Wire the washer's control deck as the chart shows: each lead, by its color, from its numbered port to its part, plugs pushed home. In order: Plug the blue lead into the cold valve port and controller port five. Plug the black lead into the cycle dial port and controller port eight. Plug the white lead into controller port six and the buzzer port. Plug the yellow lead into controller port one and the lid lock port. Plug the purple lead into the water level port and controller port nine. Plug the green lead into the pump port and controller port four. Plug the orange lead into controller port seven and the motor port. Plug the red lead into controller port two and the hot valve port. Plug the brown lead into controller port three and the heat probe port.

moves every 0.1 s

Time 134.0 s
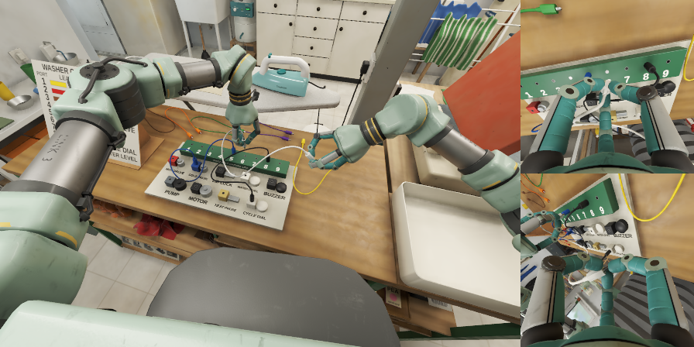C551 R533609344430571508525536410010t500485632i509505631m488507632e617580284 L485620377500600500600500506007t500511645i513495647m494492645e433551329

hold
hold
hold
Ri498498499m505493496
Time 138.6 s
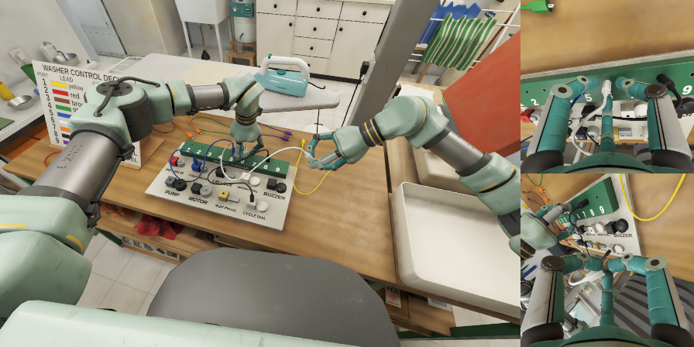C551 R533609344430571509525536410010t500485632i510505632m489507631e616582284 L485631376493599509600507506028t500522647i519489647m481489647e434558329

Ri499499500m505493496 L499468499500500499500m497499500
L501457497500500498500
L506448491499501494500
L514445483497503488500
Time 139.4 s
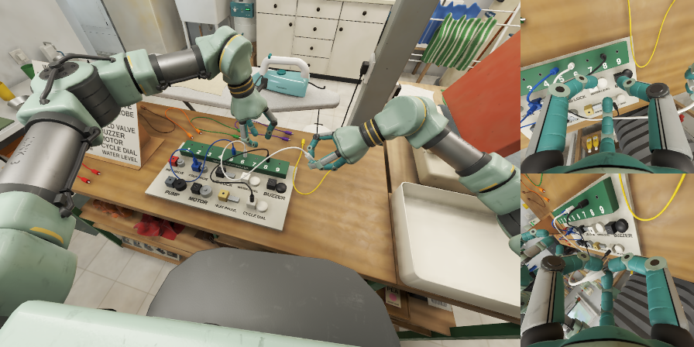C551 R533609344430571508525536410010t500485632i510505632m488507632e616582284 L499603363530595501595470498034t500525647i522488647m478488647e422550327

L545467451495509461500
L543469454496508463500
L535475462497506469500
L526481472498504477500
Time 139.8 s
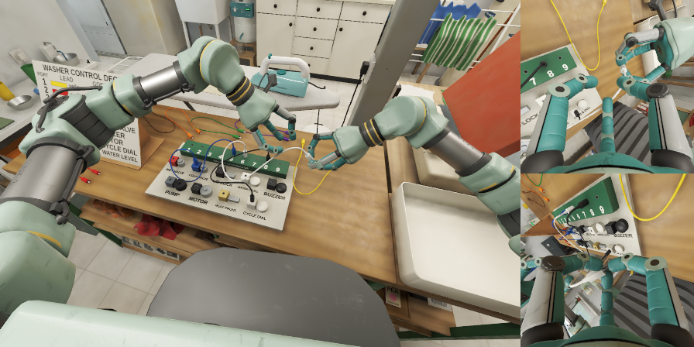C551 R533609344430571508525536410010t500485632i510505632m488507632e617582284 L514593348564576494576435492034t500525647i522488647m478488647e414562324

L515489484499502486500
hold
hold
Lm501500499
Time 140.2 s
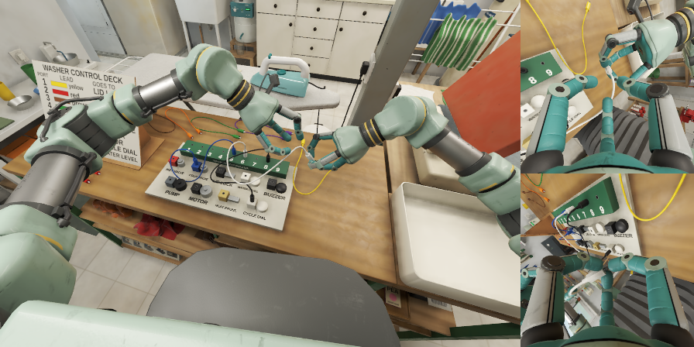C551 R533609344430571508525536410010t500485632i510505632m488507632e616582284 L517591346571571492570429492034t500525647i522488647m478488647e413567322

hold
hold
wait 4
Rt500505497i498499498 L500499498
hold
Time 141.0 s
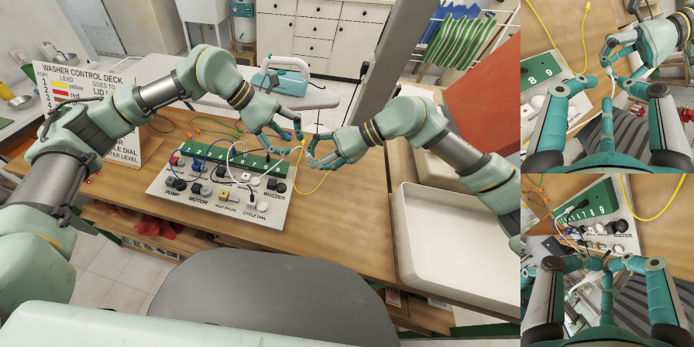C551 R533609344430571508525536410010t500485632i510505632m488507632e617582284 L517591346571570492570429492033t500525647i522488647m479487646e413567322

hold
L500499499m499500501
hold
hold
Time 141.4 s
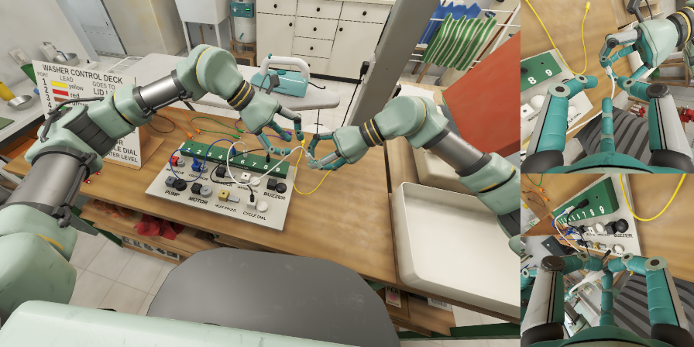C551 R533609344430571508525536410010t500485632i509505631m488507632e616582284 L517591346571570492570429492034t500525647i522488647m478487647e413567322

hold
L506497498500501503500
L514495497500501506500
L527493495501501510500m501501499
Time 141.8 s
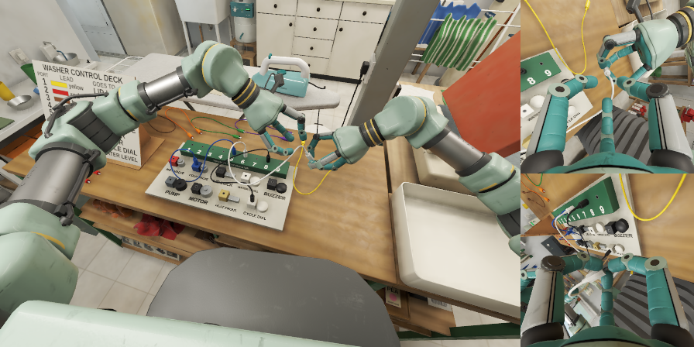C551 R533609344430571508525536410010t500485632i509505631m488507632e617582284 L520590345568573492573432492034t500525647i522488647m478487647e416566324

L535495495501500512500
L534502494502500512500
L526511496501500509500
L510519497
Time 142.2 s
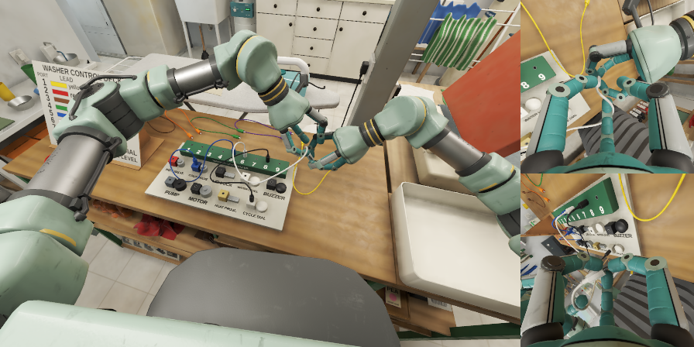C551 R533609344430570508525536410010t500485632i509505631m488507632e616582284 L530592344558581492581442490034t500525647i522488647m479487646e428559328

L498522499t500497499i497501499m503502500
L492522500t500495499i494503498m504502499
L493519500t500496500i496502500m502501500
L499515499t500496500i496502500m503502500
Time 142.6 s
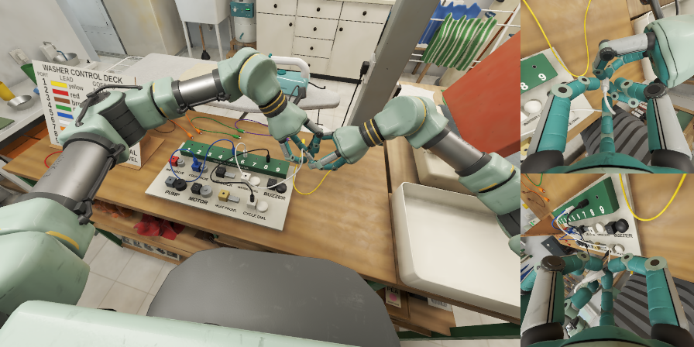C551 R533609344430571508525536410010t500485632i509505631m488507632e617582284 L529600344557582492581442490026t500520647i518490646m481489646e429563327

L503511498t500496501i497502501m503502501
L504507498t500495500i496502500m503502500
L503503498t500495500i496502500m504503500
Lt500494500i495503500m504503500
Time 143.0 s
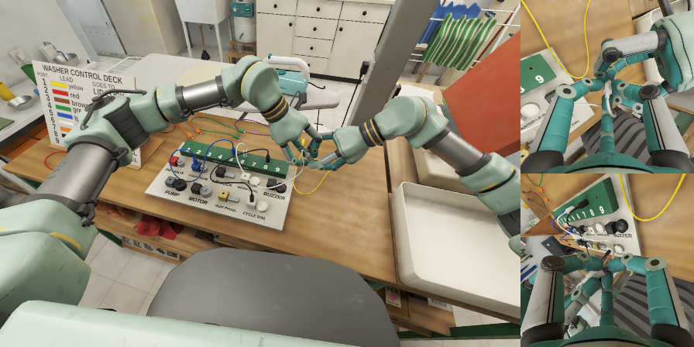C551 R533609344430571508525536410010t500485632i509505631m488507632e616582284 L530602344557582492581442490016t500515647i513492647m485491647e429565327

Lt500495500i496503500m504503500
Lt500500499i496504500m505503500
Lt500501499i500502499
Ri499499500m505493495 Lm505504500
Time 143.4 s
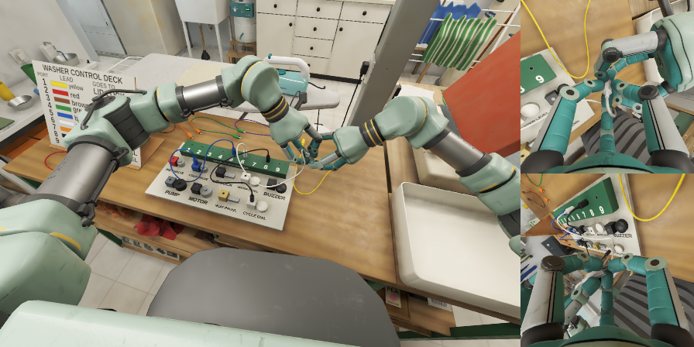C551 R533609344430571508525536410010t500485632i509505631m489507632e616582284 L530602344557582492581442491012t500515647i512492647m489493647e429565327

Lt500494498i492506496m506504497
Lt500484492i480512487m518511487
Lt500475485i470518477m527517476
Lt500473483i468519473m530518473
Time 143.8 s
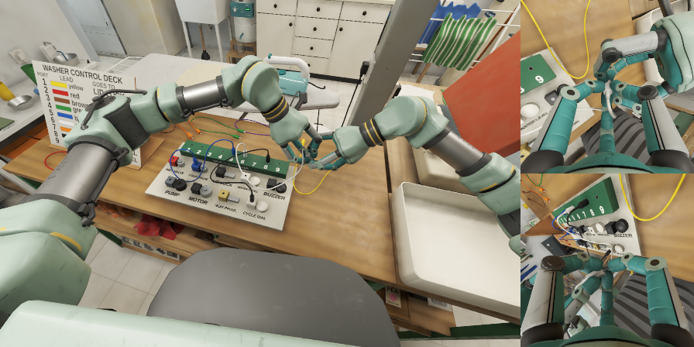C551 R533609344430570508525536410010t500485631i510505632m489507632e616582284 L530602344557582492581442490007t500513646i509494646m491494646e430565327

Li469519474m529518475
hold
hold
hold
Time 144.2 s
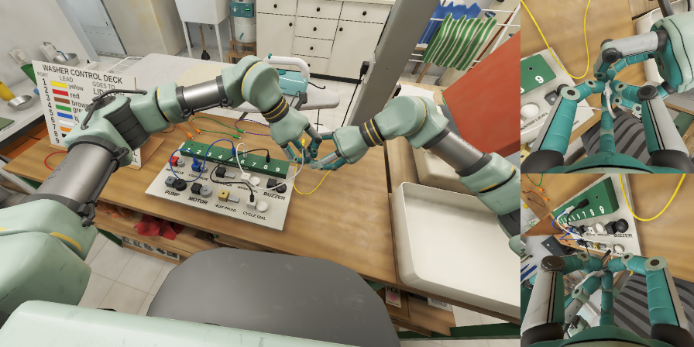C551 R533609344430571508525536410010t500485632i510505632m489507632e616582284 L530602344557582492581442490007t500513646i509494646m491494646e430565327

hold
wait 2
Rt500504498m505494496
Rt500502499i499500500m502497498
Rt500499500i501500500m500499500
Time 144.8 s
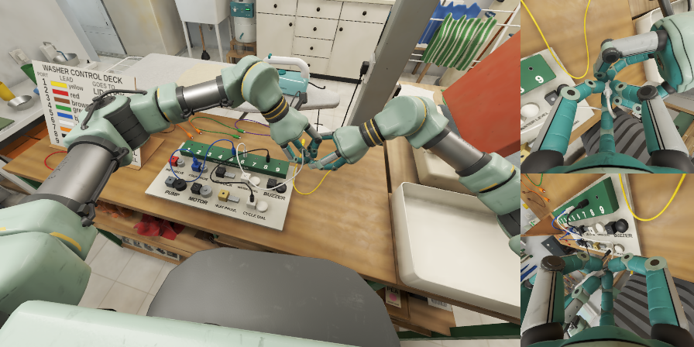C551 R533609344430571508525536410011t500484632i510505632m488507632e616582284 L530602344557582492581442490007t500513646i509494646m491494646e430565327

Rt500498500i502501500m499501500
Rt500497500i503501500m498501500
Rt500496500i504502500m497502500
Rt500492500i510506500m491504500
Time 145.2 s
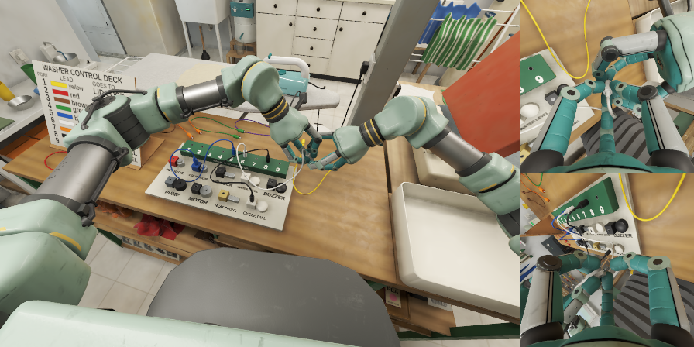C551 R533609344430571508525536410018t500480632i513506632m486509632e616582284 L530602344557582492581442490007t500513646i509494646m491494646e430565327

Rt500494500m492504500
Ri507505501
Rt500499501
hold
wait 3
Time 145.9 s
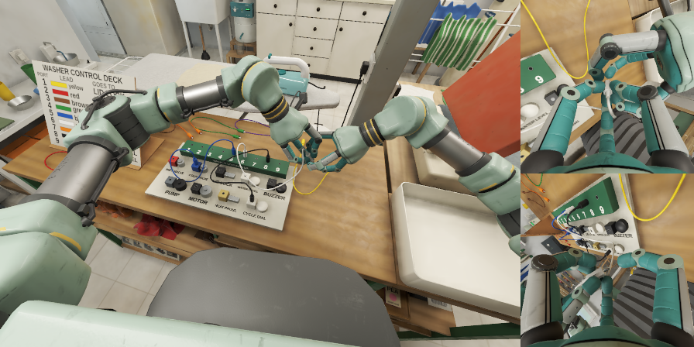C551 R533609344430571508525536410034t500475633i522512633m478512632e616582284 L530602344557582492581442490007t500513646i509494646m491494646e430565327

hold
R502498499 L498498499
R507498498
R518496497 L497499499500500501500
R530494495 L495500499501500504500
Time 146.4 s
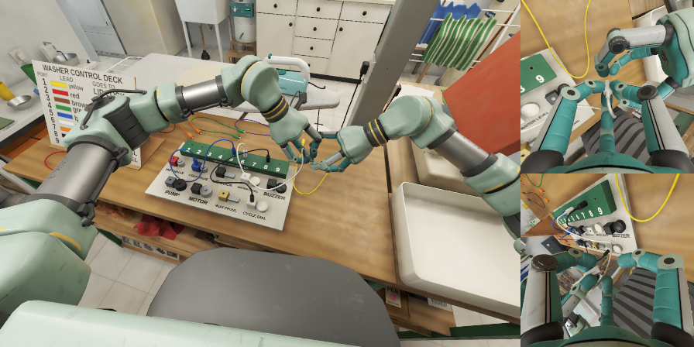C551 R536609343430571508525536410034t500475633i522512633m478512632e618581283 L529602344557582492581442490007t500513646i509494646m491494646e430565327

R544491495499501499500 L487502501502500511500e505489502
R556487497497503497500 L477503503503500520500e510475504
R565487504494508492500 L466507506504500530500e516460505
R570489512489515486500 L457510508505500538500
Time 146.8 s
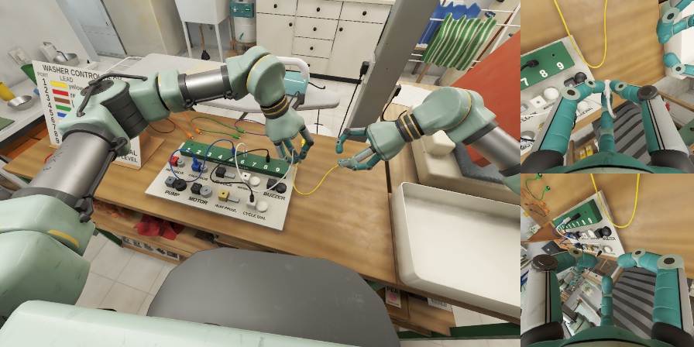C551 R555606344434574509522531407034t500475633i522512633m478512632e625576276 L521605346536593495593464489007t500513646i509494646m491494646e431558328

R571494521486522479500 L456517508505500537500
R571497528484529475500 L462522507504499531500
R570500532485533472500 L473528504502499521500
R570501534487536471500 L485531502501500512500
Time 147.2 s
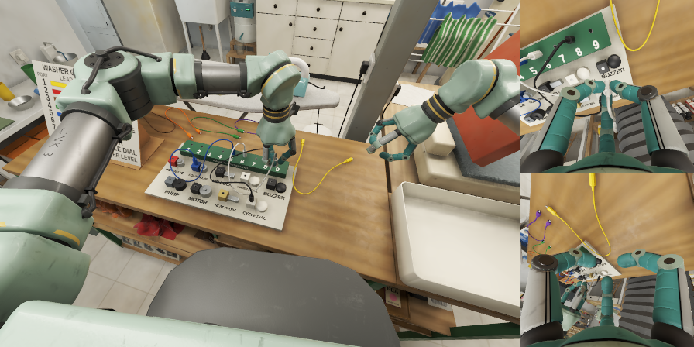C551 R580606353460591512496511401034t500475633i522512633m478512632e626564279 L508613348503600499599497489007t500513646i509494646m491494646e438546329

R570501534490537471500 L493529500
R569502534494537472500 L498523499
R561505530497534475500 L500514498
R550510524499528479500
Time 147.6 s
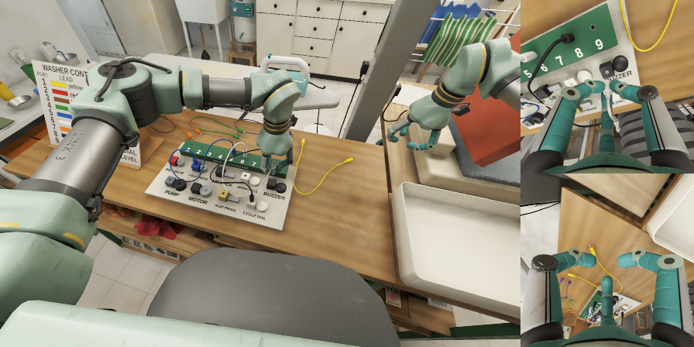C551 R604608364494599513458510410034t500475633i522512633m478512632e621556286 L508621348500600499599500488007t500513646i509494646m491494646e440550329

R533512516500519485500
R518513508501511491500
R506510503
hold
